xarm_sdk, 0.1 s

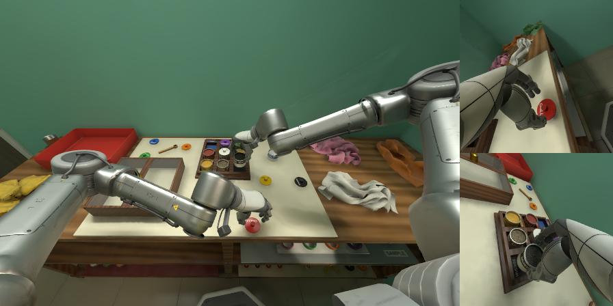R 609 -135 110, 0 1 -100, 80 60 0, 47, tips 14 19 134, 26 83 135, 7 82 135, -12 46 60. L 354 -127 61, 1 -6 -100, -12 99 -6, 51, tips 13 -17 134, 25 -84 136, 7 -84 135, -10 -43 71. Base. Camera 138 -14 565, 74 -12 -67, -16 -99 0
right.set_servo_cartesian([609.1, -134.7, 110.4, 179.8, -0.2, 126.6])
right.set_gripper_position(385)
right.move_thumb(13.5, 19.5, 133.7)
right.move_index(26.2, 83.0, 135.3)
right.move_middle(7.0, 82.2, 134.7)
right.move_ring(-11.6, 46.3, 60.0)
left.set_servo_cartesian([354.5, -127.1, 60.8, -176.6, -0.1, -173.3])
left.set_gripper_position(414)
left.move_thumb(13.1, -17.3, 134.1)
left.move_index(25.2, -84.3, 135.9)
left.move_middle(6.8, -83.7, 135.4)
left.move_ring(-10.5, -43.1, 71.4)
base.move(0.0, 0.0, 0.0)

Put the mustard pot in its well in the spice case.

right.set_servo_cartesian([609.0, -135.3, 89.0, 179.6, -0.6, 126.6])
right.set_gripper_position(266)
right.move_thumb(14.5, 36.5, 130.7)
right.move_index(25.3, 75.1, 134.3)
right.move_middle(6.7, 74.1, 132.9)
left.set_servo_cartesian([354.6, -126.9, 59.8, -176.6, -0.1, -173.3])
left.set_gripper_position(317)
left.move_thumb(14.7, -24.5, 134.0)
left.move_index(25.2, -78.7, 135.9)
left.move_middle(6.8, -78.6, 135.5)
left.move_ring(-10.5, -43.1, 71.5)
base.move(0.0, -0.1, 0.0)
